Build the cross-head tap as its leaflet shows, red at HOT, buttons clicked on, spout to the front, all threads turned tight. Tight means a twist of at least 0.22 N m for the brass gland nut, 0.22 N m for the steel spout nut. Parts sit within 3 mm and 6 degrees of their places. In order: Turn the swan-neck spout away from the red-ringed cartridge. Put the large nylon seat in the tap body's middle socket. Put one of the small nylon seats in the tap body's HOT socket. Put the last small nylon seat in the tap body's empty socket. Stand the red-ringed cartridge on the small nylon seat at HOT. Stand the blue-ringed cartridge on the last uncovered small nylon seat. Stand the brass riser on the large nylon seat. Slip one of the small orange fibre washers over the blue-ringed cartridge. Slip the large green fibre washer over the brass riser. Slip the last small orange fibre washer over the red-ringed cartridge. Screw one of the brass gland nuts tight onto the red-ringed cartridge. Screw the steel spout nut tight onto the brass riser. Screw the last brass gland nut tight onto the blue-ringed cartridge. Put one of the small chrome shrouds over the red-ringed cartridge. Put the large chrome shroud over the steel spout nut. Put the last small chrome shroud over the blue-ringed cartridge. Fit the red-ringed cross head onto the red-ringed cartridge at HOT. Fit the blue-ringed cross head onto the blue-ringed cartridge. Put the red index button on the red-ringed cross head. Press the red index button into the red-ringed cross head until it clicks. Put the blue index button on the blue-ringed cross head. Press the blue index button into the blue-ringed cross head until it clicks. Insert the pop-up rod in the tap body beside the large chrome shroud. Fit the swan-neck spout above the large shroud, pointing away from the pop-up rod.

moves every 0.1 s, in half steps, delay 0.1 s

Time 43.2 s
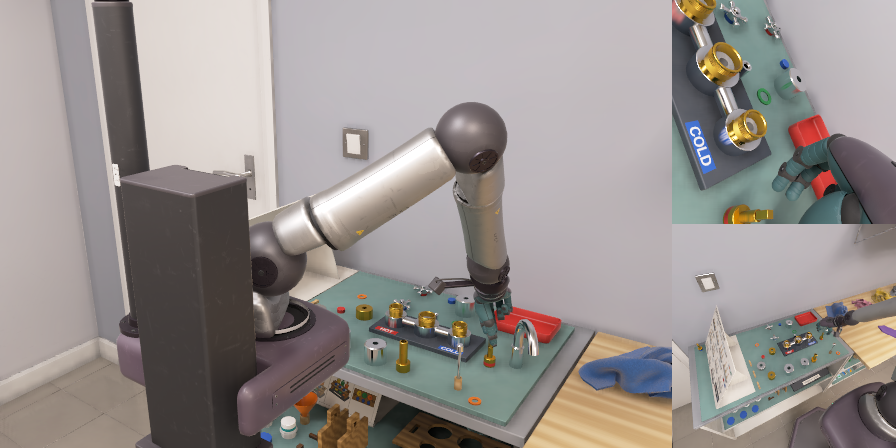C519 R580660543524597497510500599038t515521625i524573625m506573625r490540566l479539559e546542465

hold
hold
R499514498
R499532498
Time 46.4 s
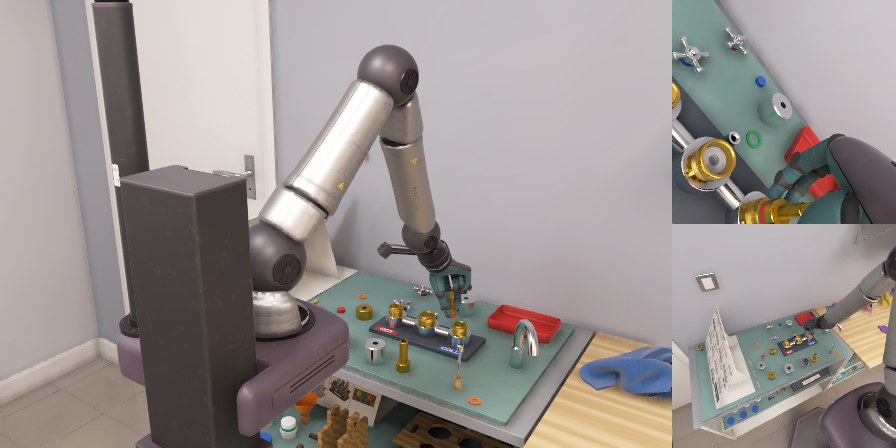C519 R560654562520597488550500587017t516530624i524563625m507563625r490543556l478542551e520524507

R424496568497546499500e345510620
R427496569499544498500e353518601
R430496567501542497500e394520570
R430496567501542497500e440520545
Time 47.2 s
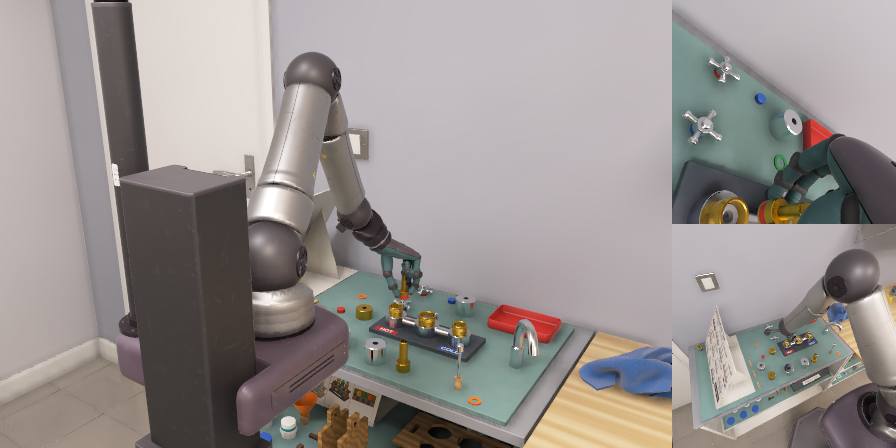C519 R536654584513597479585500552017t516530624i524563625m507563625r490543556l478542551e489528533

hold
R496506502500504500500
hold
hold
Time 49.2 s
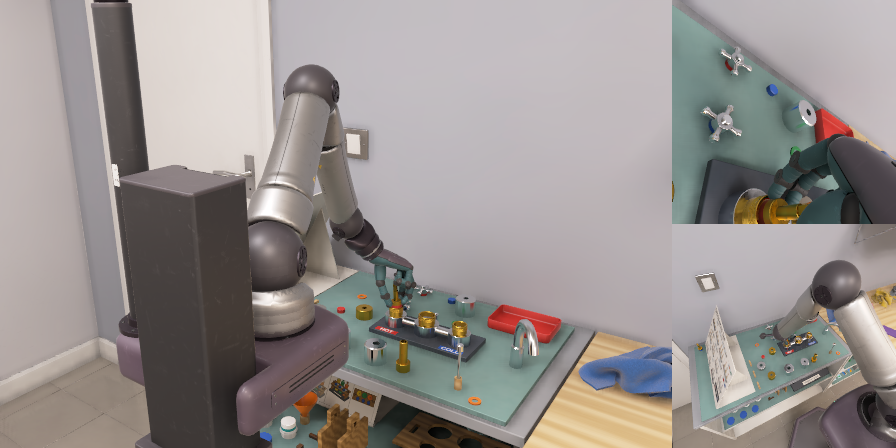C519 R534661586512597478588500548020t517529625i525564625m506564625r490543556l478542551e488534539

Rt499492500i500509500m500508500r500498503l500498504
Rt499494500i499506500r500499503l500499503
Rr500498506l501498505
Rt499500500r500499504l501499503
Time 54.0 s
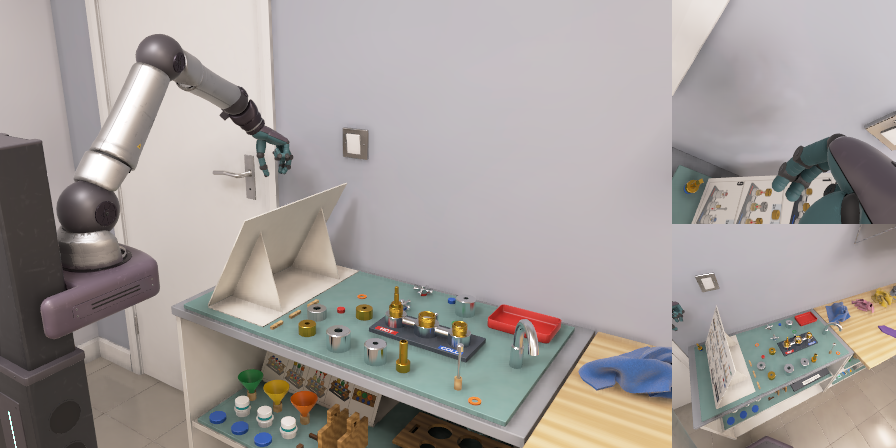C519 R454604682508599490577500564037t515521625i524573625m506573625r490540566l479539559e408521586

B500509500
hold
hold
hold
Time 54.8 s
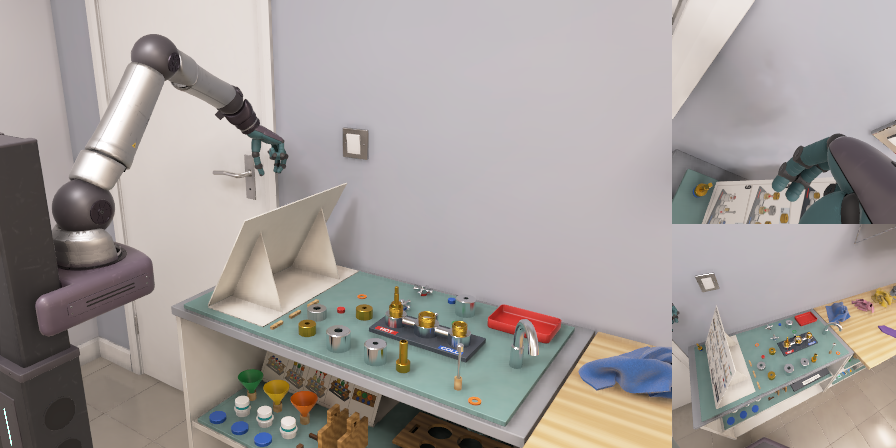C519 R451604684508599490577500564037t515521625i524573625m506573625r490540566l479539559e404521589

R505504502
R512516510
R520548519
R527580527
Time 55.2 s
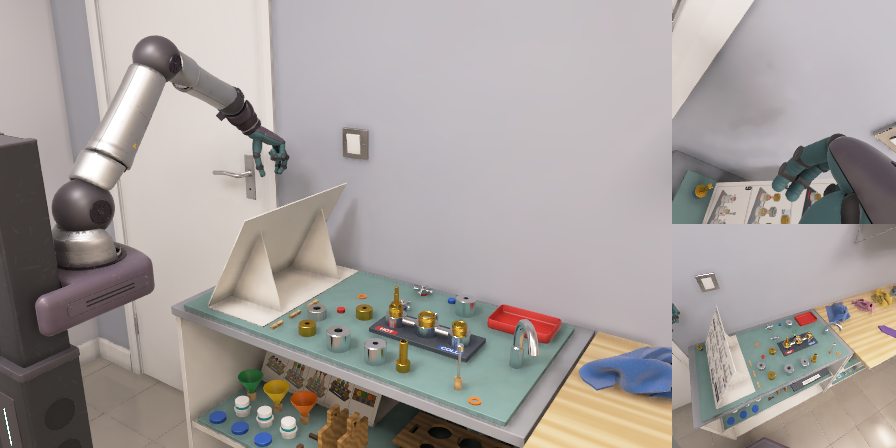C519 R452606685508599490577501564038t515521625i524573625m506573625r490540566l479539559e404522590

R529608532
R533618535
R533622535e523578565
R533622535
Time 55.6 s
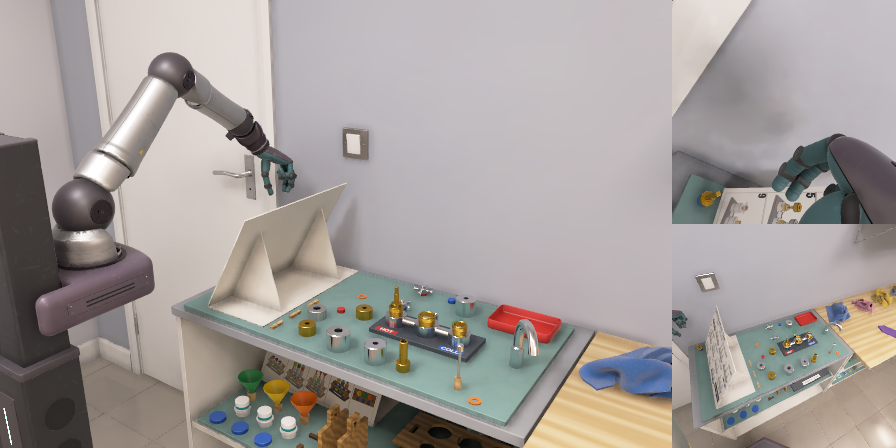C519 R457623691507599490577501564038t515521625i524573625m506573625r490540566l479539559e409530598

R532622533
R530622534
R529620528502502499500
R524616522e512594548
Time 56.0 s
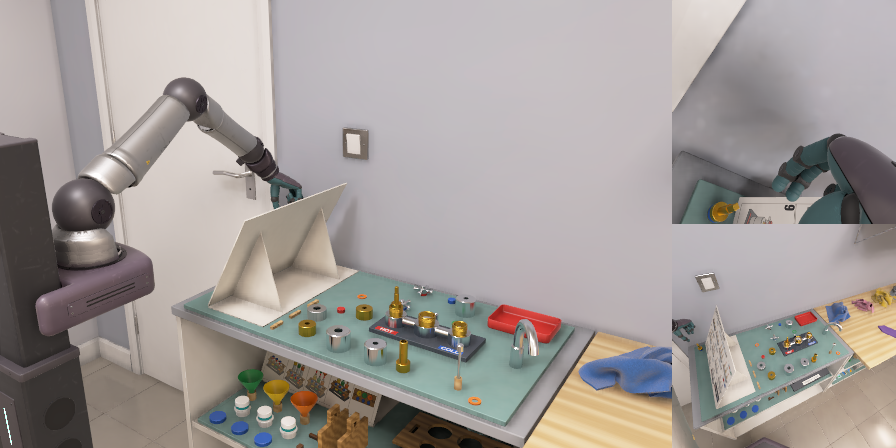C519 R462643697507599490577501564037t515521625i524573625m506573625r490540566l479539559e413545608

R515598513e505578538
R508574507e500558527
R503544501
hold
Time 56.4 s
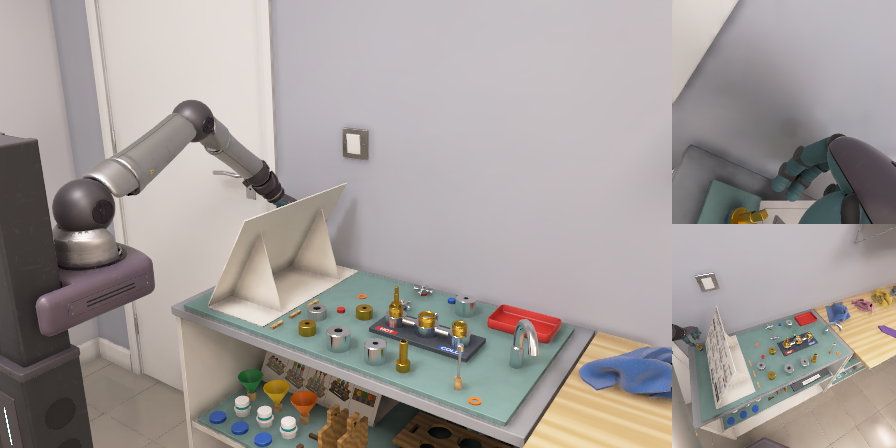C519 R465659699507599490577501563037t515521625i524573625m506573625r490540566l479539559e415558614

hold
hold
hold
R499516498
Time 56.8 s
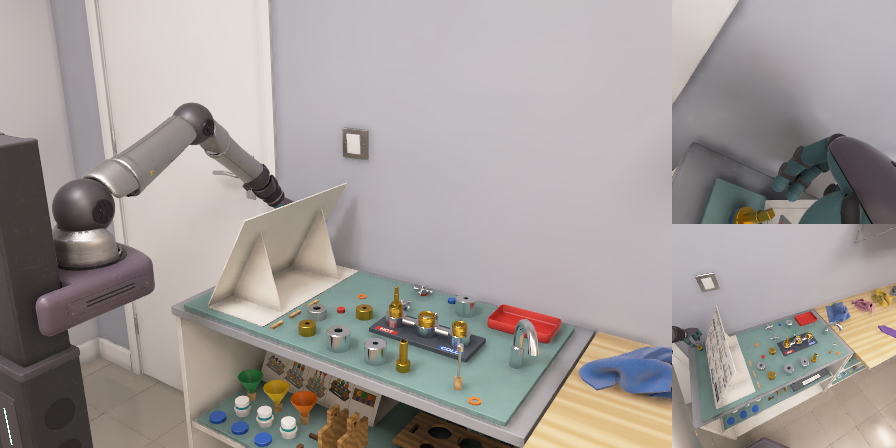C519 R465660699508599490577500564037t515521625i524573625m506573625r490540566l479539559e414560615

R500534500
R500552500
R502560499t500506500i500495500m500495500
R501558497
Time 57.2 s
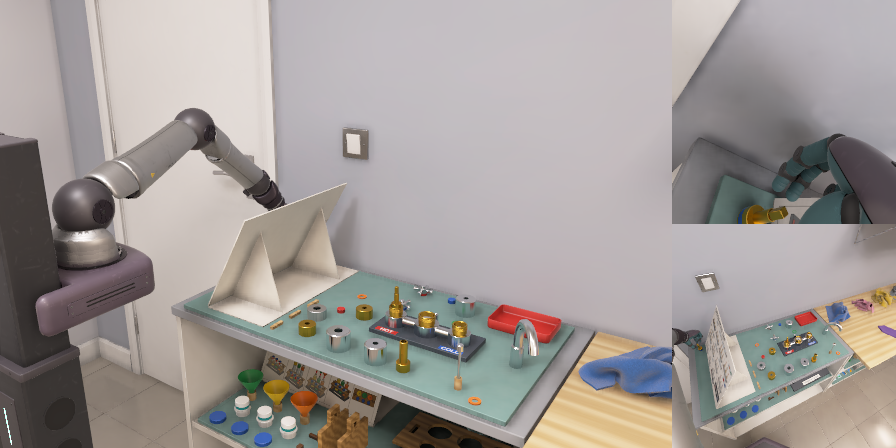C519 R465666700508599490577500564037t515521625i524573625m506573625r490540566l479539559e415563616

R501550497t500505500i500495500m500495500
R499532498t500505500i500495500m500495500
R499516498t500505500i500495500m501495500
Rt500505500i500495500m501495500
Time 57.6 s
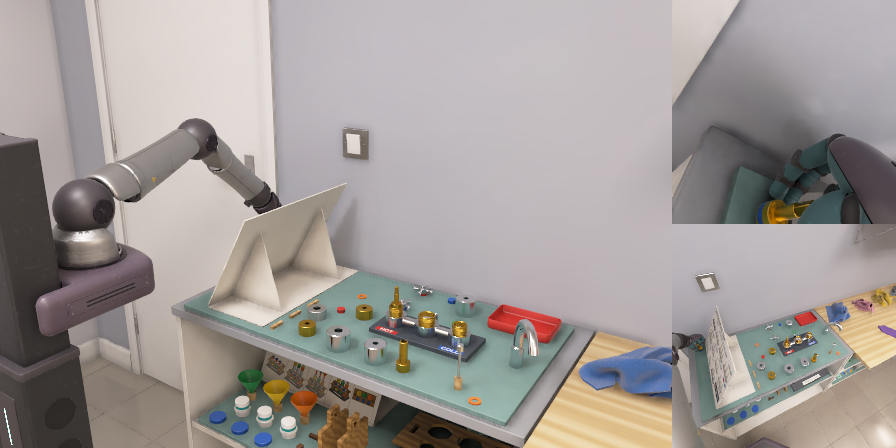C519 R465674700508599490577500564023t515528625i524566625m506566625r490540566l479539559e415569618

R501500497t500499500i500495500m500495500
Rt500503499i500499499m500499499
Rt500509498i499498499m500497499r500500499l500500499
Rt501515496i499496499m500496498r500500497l500500497
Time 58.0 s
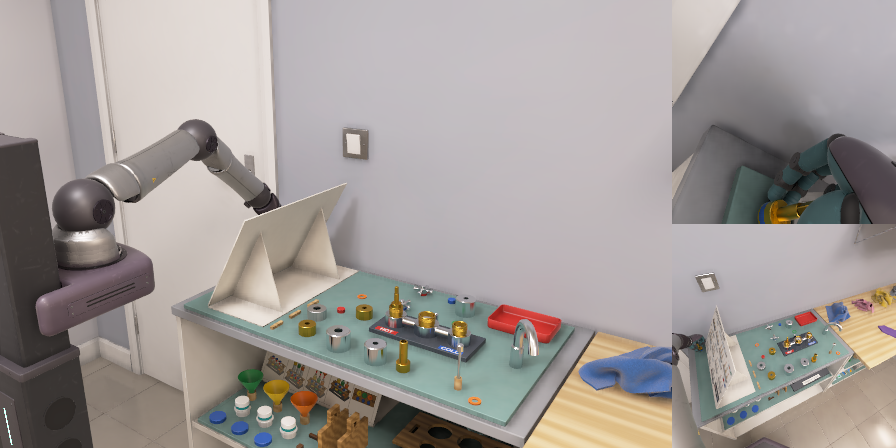C519 R465674700508599490577500564020t515528625i524563625m507563625r490540566l479539559e415570618

Rt501516495i499493498m499493497l501500497
Rr500500497
Rr500500497l501501498
R501496497t501515496l500500498
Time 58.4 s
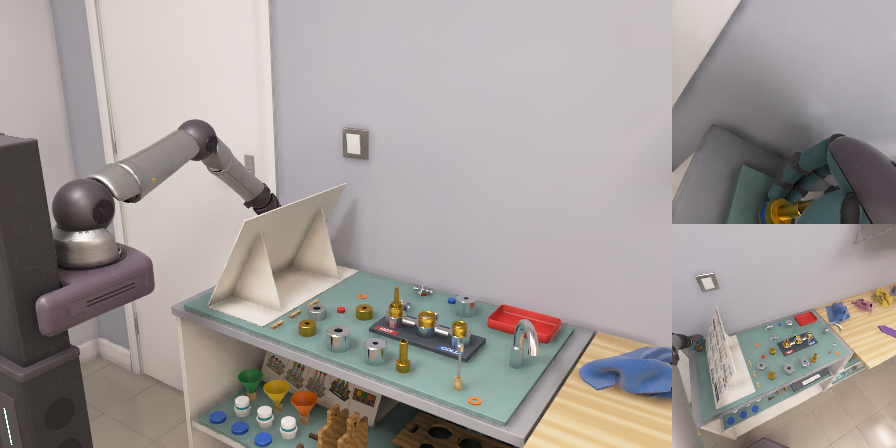C519 R465675700508599490577500564017t515530624i524563625m506563625r490540563l479539556e415570618

R501492497r500500497l500500498
R501476497l500500498
R500454496i499493498r500501497l500501498
R499424489500502500500e496446487
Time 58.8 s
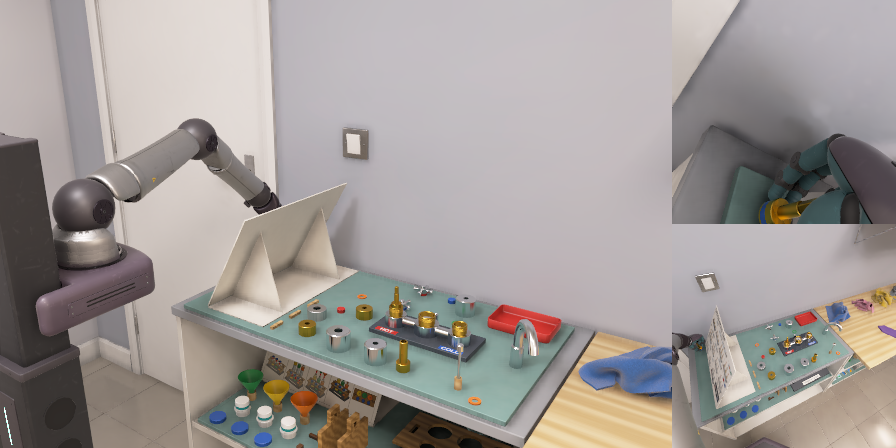C519 R465673700508599490577500564017t515530624i524563625m506563625r490540559l479540553e415569618

R500398478500506500500e491422478
R502382459500512500500r500501498l500501499e486402467
R504378440500518500500e485394456
R505384420500524500500e480392450
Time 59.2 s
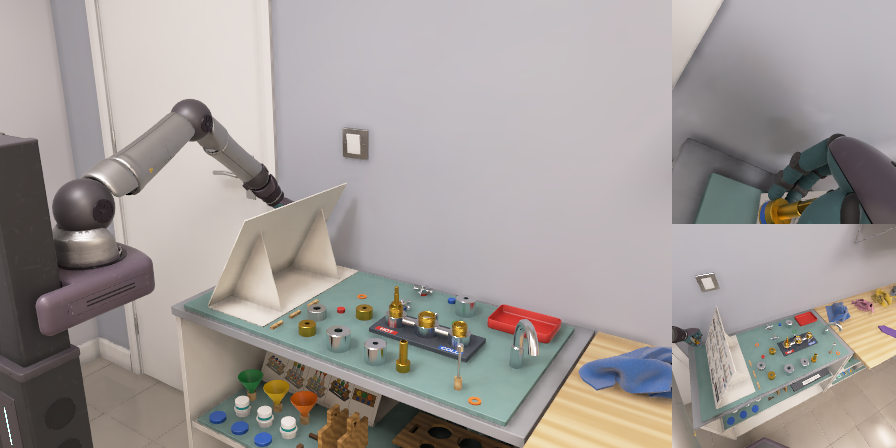C519 R465657696508599490580500560017t515531624i524563625m506563625r490541557l478541552e414557615

R504394404498528501500r500501499l500501499e475396445
R504404394498532501500
R506410388498534501500
R506412386500536500500
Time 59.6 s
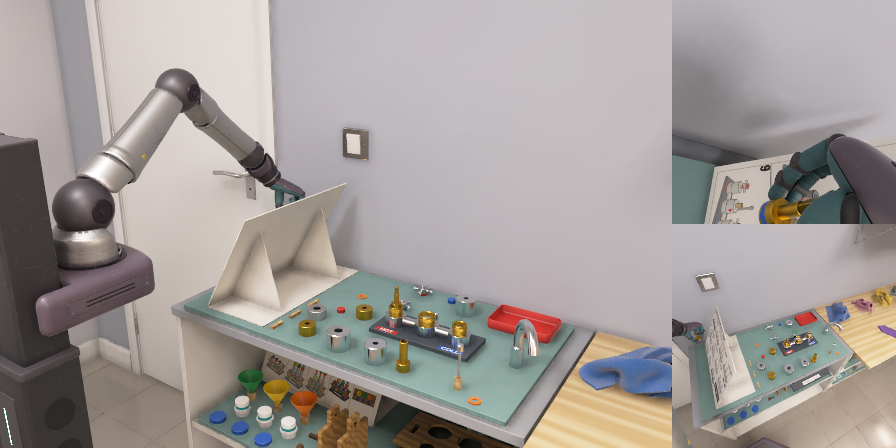C519 R466640681506599489588500547017t515531624i524563625m506563625r490542556l478542551e410540606

R506412386500536500500
R506412384500536500500
R506414384498536501500
R506414384498536501500e468438429
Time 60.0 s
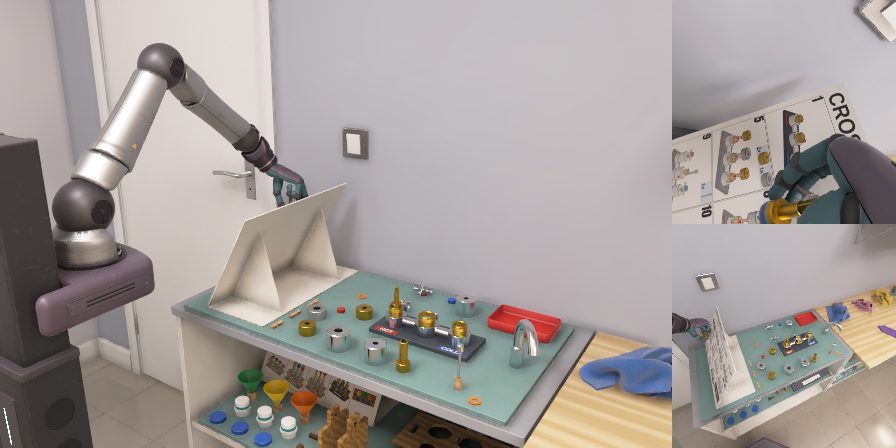C519 R467626663504599489596499529017t515531624i524563625m506563625r490542556l478542551e405526595

R506414386498534501500e466442430
R506414388498534501500e464448431
R506414388498534501500
R505424400498530501500
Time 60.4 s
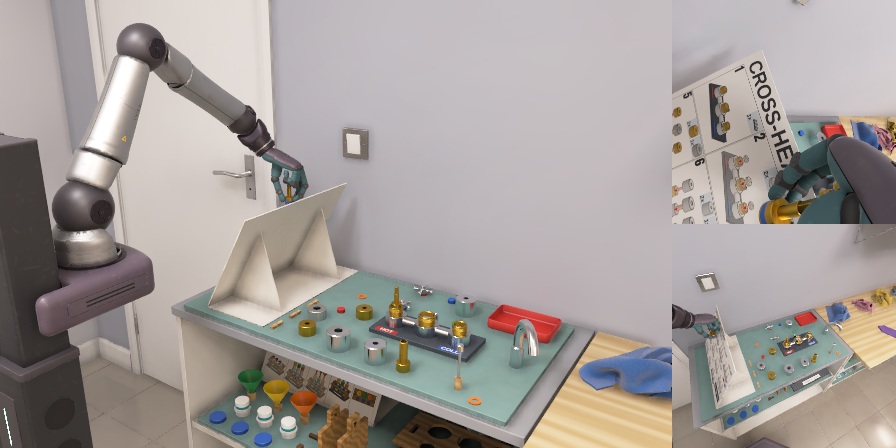C519 R467612645501599488600500510017t515531624i524563625m506563625r490542556l478542551e399515583

R504438418498524501500
R502458445498516501500
R503476470500510500500
hold
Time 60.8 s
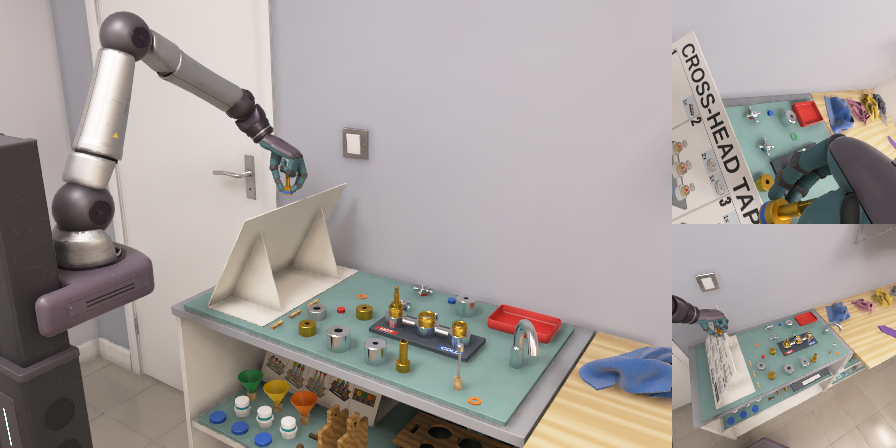C519 R468602632500599487600500496017t515531624i524563625m506563625r490542556l478542551e395510573

hold
hold
hold
B500498500
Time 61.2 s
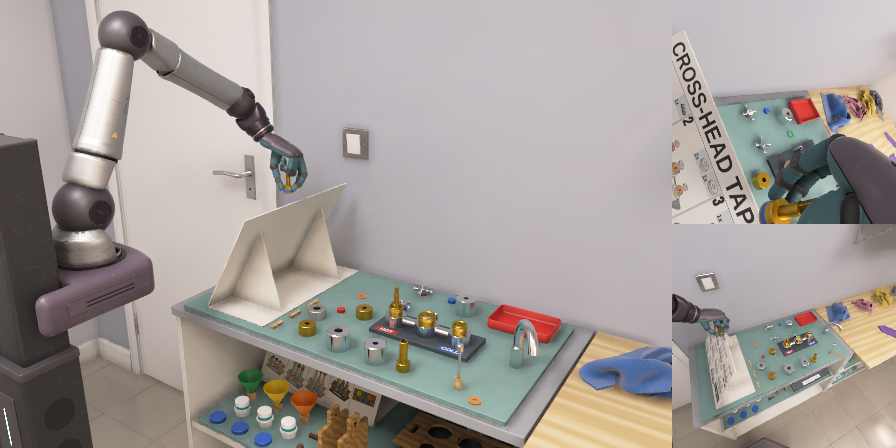C519 R468602631499599488600500495017t515531624i524563625m506563625r490542556l478542551e394509572

B500492500
B500483500
R502500495 B500474500
B501465500
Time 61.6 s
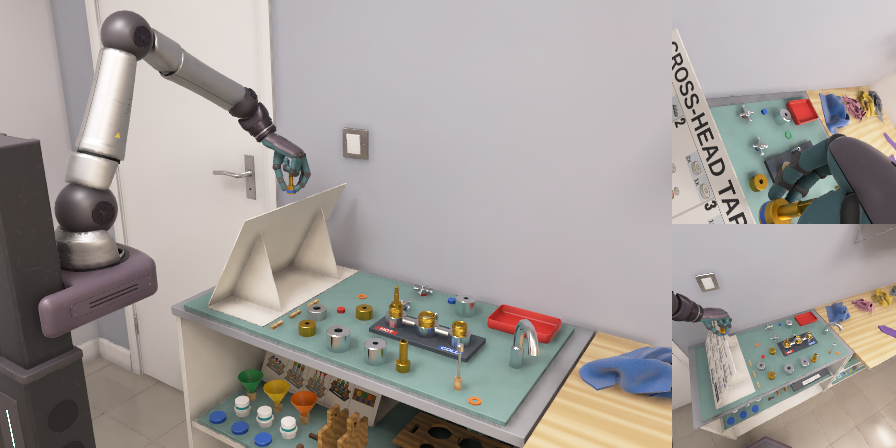C519 R471602629500599487600500495017t515531624i524563625m506563625r490542556l478542551e397509570

B501457499
B501450499
R501498497 B500443499
B500438500
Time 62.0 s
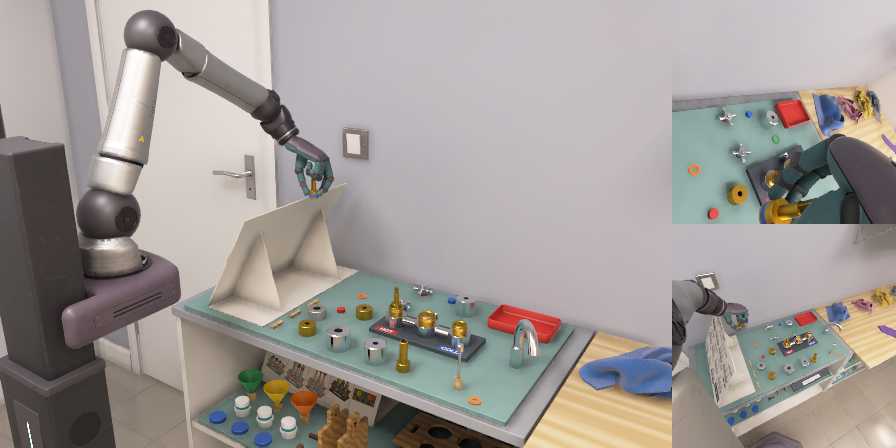C519 R487602618499599488600500495017t515531624i524563625m506563625r490542556l478542551e411509561

B501433500
B501430499
B501428499
B501427499
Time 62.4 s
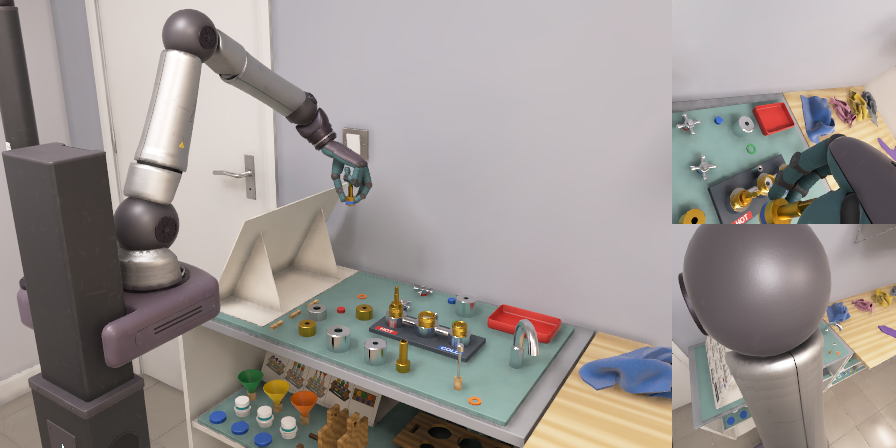C519 R510602602499599488600500495017t515531624i524563625m506563625r490542556l478542551e433509545

B501427500
B501427500
B500430499
B500433499
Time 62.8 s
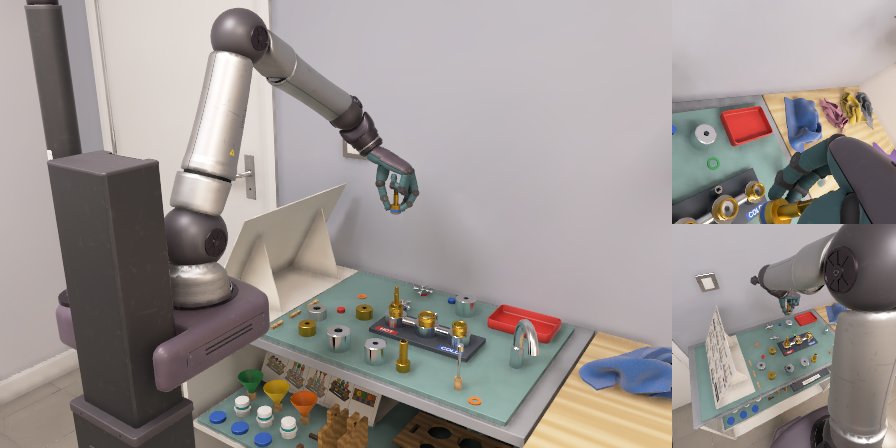C519 R535602585499599488600500495017t515531624i524563625m506563625r490542556l478542551e458509528

B501438499
B501444500
B501451500
B500457500
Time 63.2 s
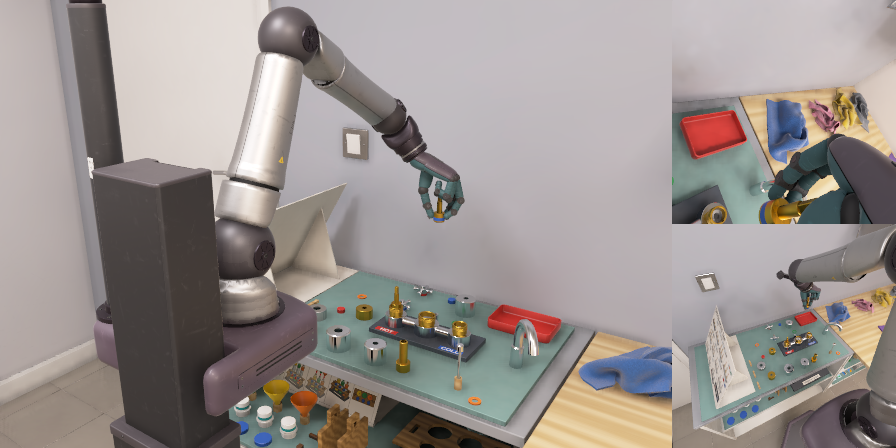C519 R557602570499599488600500494017t515531624i524563625m506563625r490542556l478542551e480509513

B500465499
B500474499
B500483500
Rt500515496i499492498r499501500 B500492500
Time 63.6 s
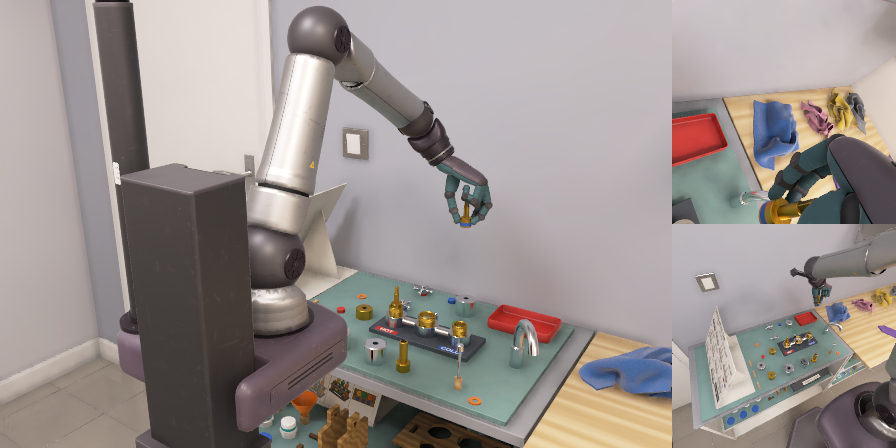C519 R568602562499599488600500494017t515531624i524563625m506563625r490542556l478542551e492509504

hold
hold
hold
hold
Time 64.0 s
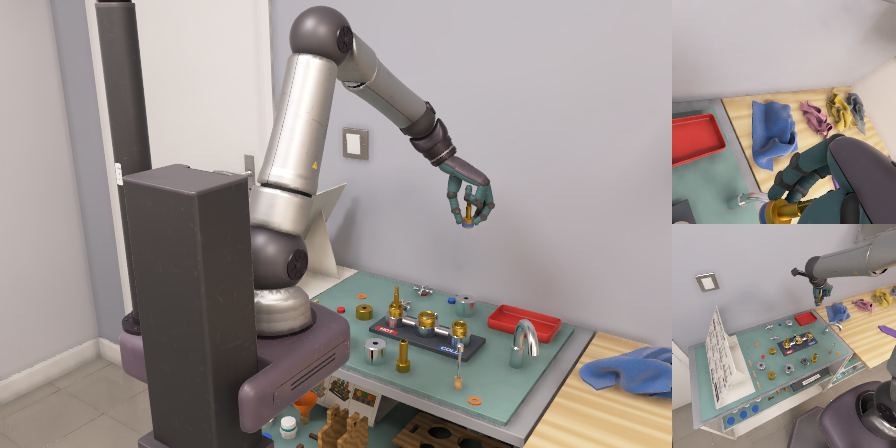C519 R568602562499599488600500494017t514530625i524562625m506563625r489543556l478542551e494509503

hold
R499496498
R499500498
R499532498
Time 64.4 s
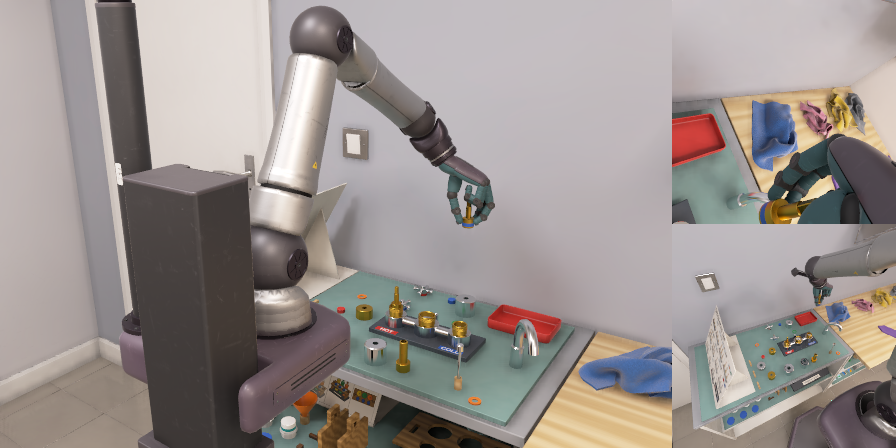C519 R568602562499599488600500494017t514530625i524562625m506563625r489543556l478542551e494509503

R499574498
R499608498
R498622501
R497626499
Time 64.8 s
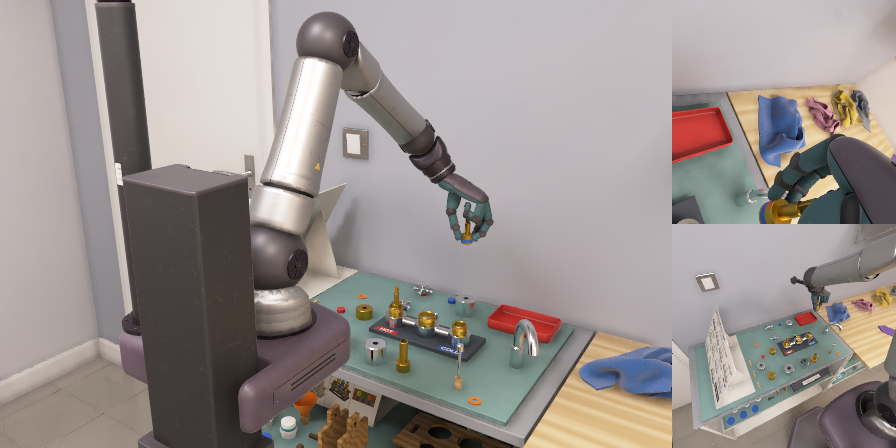C519 R568614562499599487600500494017t514530625i524562625m506563625r489543556l478542551e496511507

R497628499e525546570
R496628497e523552575
R497628499e520558577
R499624498500498500500e519562575
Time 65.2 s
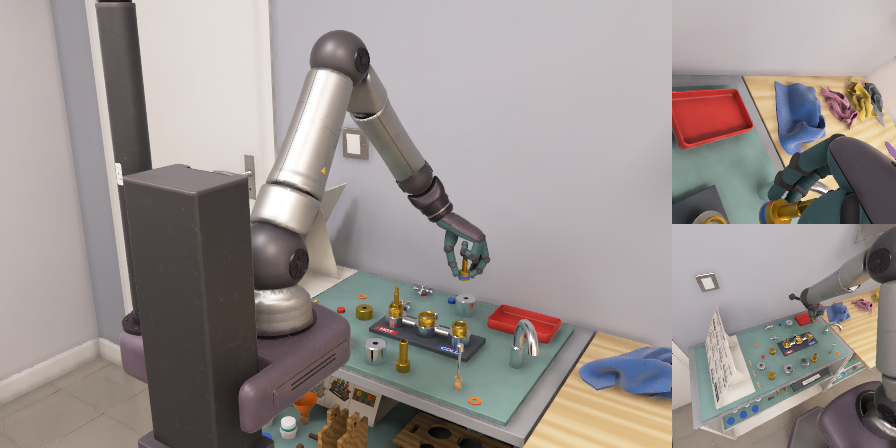C519 R568635562499599487600500494017t514530625i524562625m506563625r489543556l478542551e501518518

R499616498
R499594498
R498570496t502515495i498492497m501494498
R498542496
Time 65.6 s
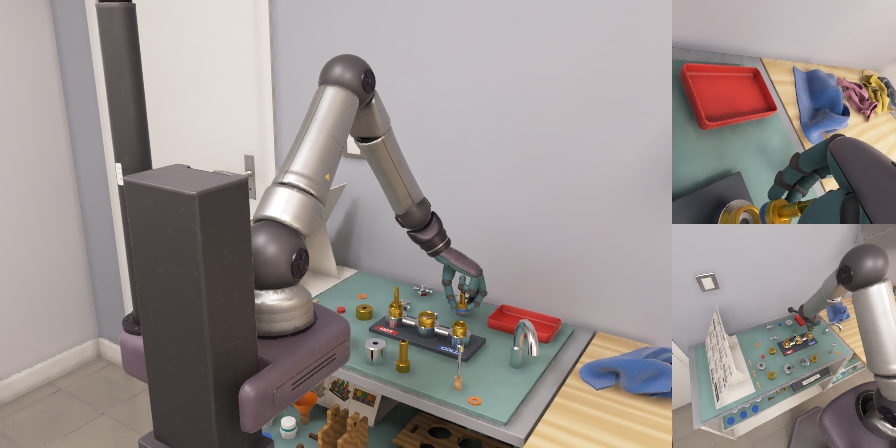C519 R568653562499599487600500495017t514530625i524562625m506563625r489543556l478542551e504529530

hold
hold
hold
R501498497
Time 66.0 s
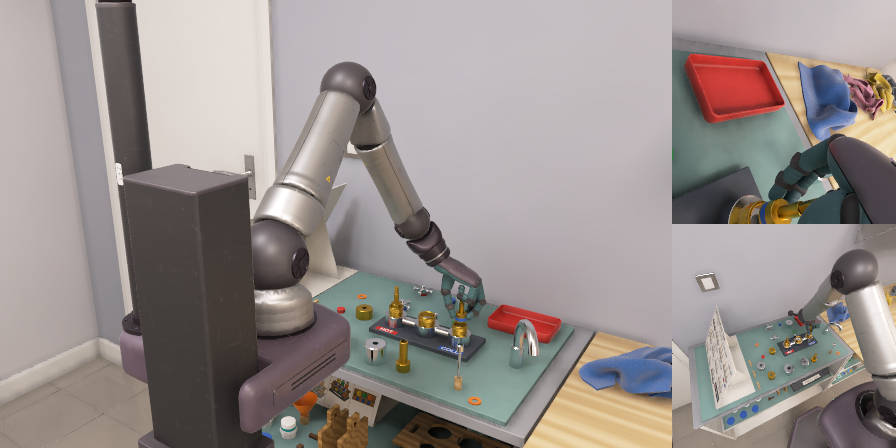C519 R568657562499599487600500495017t515530624i523562625m507563625r489543556l478542551e505532533

hold
hold
R499502498500502500500
R496508497
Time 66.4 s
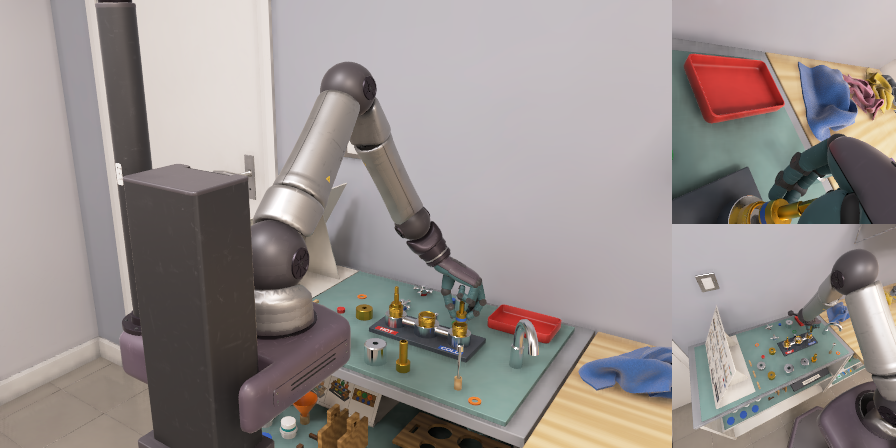C519 R568657562499599487600500495017t515530624i523562625m507563625r489543556l478542551e505532533

R496518497
R499520498t501508498i499496499m500497499
R501516497t499500500i500499500m500499500
Rt500498500i500502500m500502500
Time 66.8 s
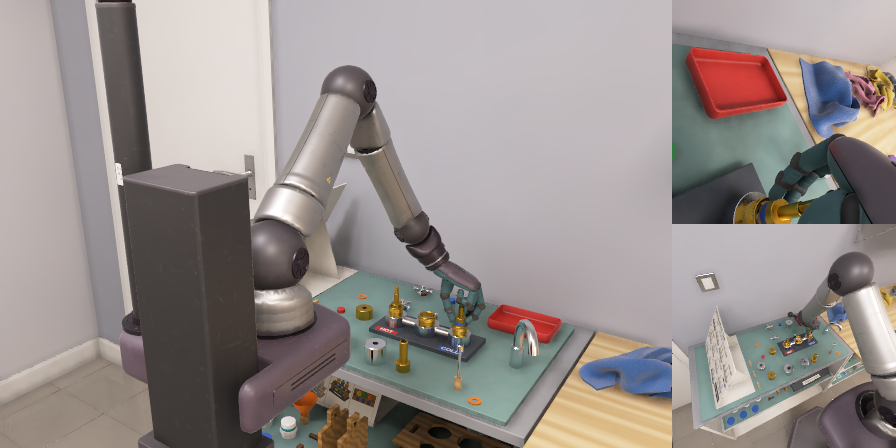C519 R567660562499599487600500494018t515530624i523563625m507564625r489543556l478542551e505534534

R499502498t500496500i500504500m500504500
R499500498t500493500i500509500m500509500r500499502l500499501
Rt501494500m500507500r500500504l501497503
Ri500504500m499504500r500499504l501499503
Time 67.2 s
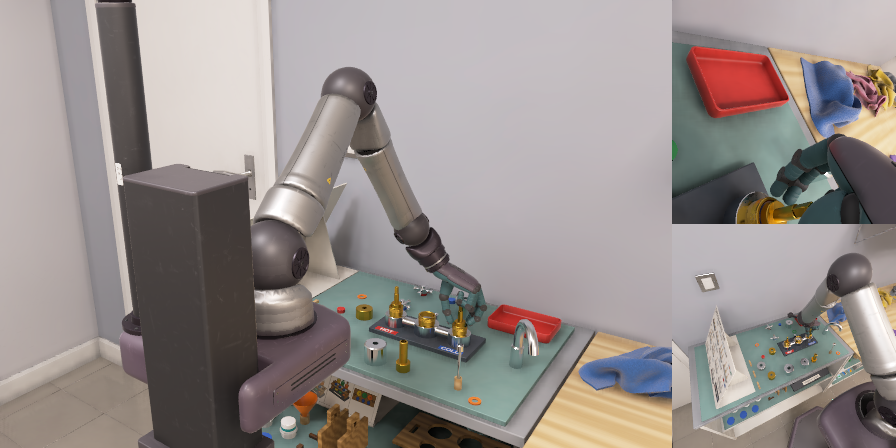C519 R567661562499599487600500494031t514524625i523569625m507570626r490542557l478541551e505535535

Rm499500500r501497504l500500504
R501494497r501498504l501499505
R501476497r500498503l501499504
R498450496r500500502l501499503
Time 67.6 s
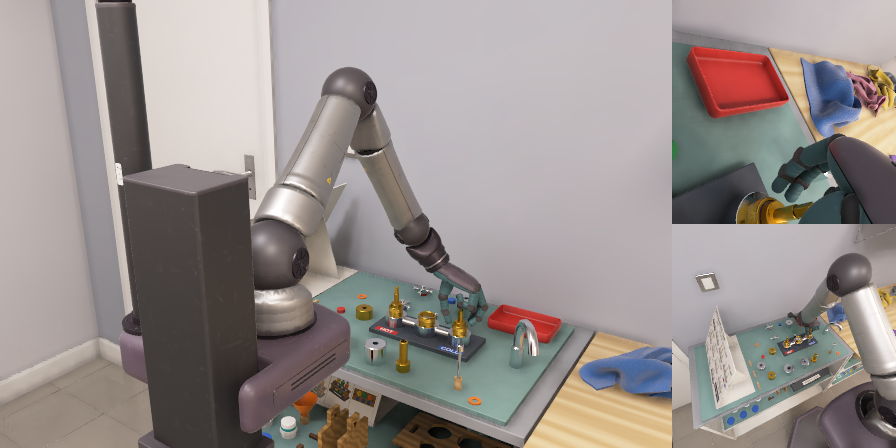C519 R567661562499599487600500494035t515521625i523572625m506572626r490540563l479539557e505535535

R492418493502500499500r500500502
R481398485502498499500t500496500i500505500m500505500e471428436
R456402468504492500500r500500502e451420428
R430424452507486501500e438424428
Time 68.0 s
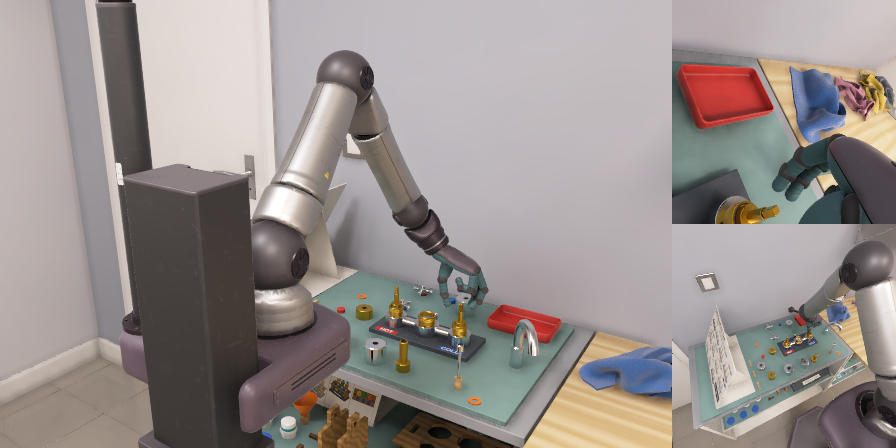C519 R566648561500599488600500495040t515519625i523574625m506574626r490540565l479539559e503527528

R408466436510482502500
R400502427512480501500
R397532426512480501500
R399546429510480502500
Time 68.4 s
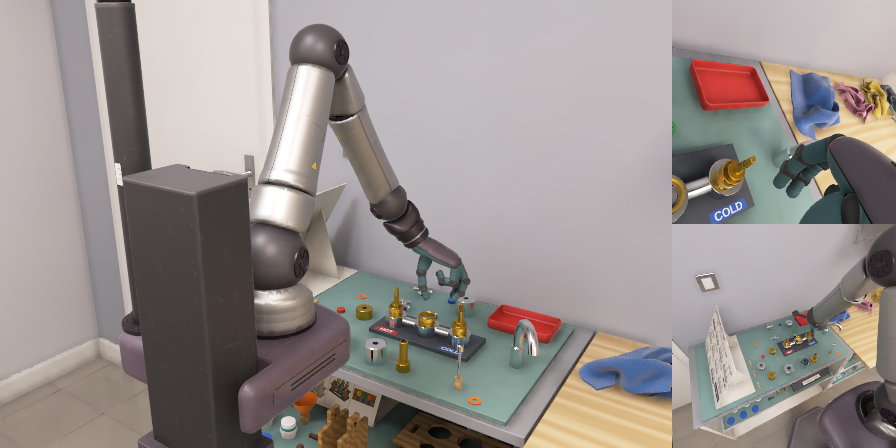C519 R552642551501600494600499505044t515518625i523577625m506577626r490540566l479539559e492516518

R408558434508484503500
R419566439507486501500
R440568456505490502500
R463562474505492502500
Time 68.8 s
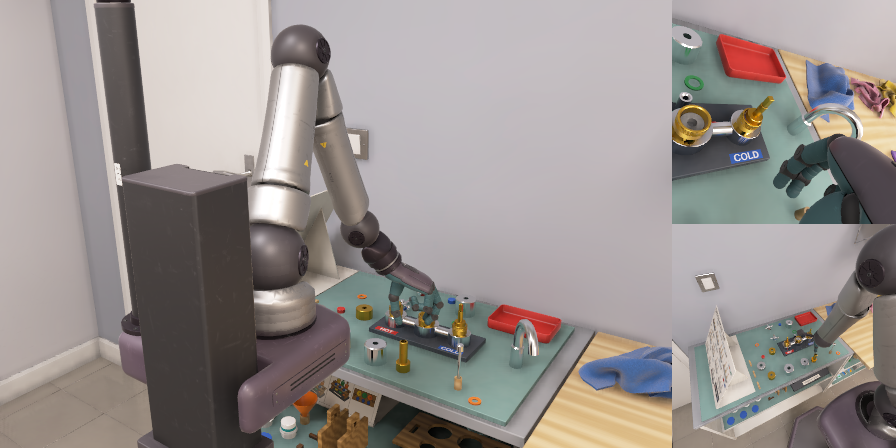C519 R537652541501600498599499514044t515518625i523577625m506577626r490540566l479539559e485516521

R481544489
hold
hold
R499502498
